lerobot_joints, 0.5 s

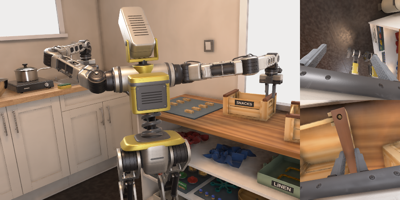R joints 78 123 -82 71 -83 90 0, 67 -722 127, 0 0 -100, -79 -62 0, 23. L joints 125 49 -110 89 -68 97 -142, 463 275 251, 0 0 -100, 0 -100 0, 110. Torso joints 346. Base. Camera -1210 226 509, 95 -19 -25, -21 -98 -6
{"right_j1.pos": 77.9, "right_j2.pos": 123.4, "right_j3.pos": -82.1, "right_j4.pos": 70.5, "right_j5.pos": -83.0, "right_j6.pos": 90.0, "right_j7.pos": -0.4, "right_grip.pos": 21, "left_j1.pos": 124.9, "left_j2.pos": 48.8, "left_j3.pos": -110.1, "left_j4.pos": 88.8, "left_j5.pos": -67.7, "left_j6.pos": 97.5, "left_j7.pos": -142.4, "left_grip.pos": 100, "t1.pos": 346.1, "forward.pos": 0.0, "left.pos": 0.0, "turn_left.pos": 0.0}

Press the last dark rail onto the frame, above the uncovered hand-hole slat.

{"right_j1.pos": 76.2, "right_j2.pos": 123.7, "right_j3.pos": -78.8, "right_j4.pos": 70.6, "right_j5.pos": -82.8, "right_j6.pos": 92.1, "right_j7.pos": -0.3, "right_grip.pos": 47, "left_j1.pos": 124.9, "left_j2.pos": 48.8, "left_j3.pos": -110.1, "left_j4.pos": 88.9, "left_j5.pos": -67.8, "left_j6.pos": 97.4, "left_j7.pos": -142.4, "left_grip.pos": 100, "t1.pos": 346.6, "forward.pos": -0.2, "left.pos": 0.0, "turn_left.pos": 0.0}
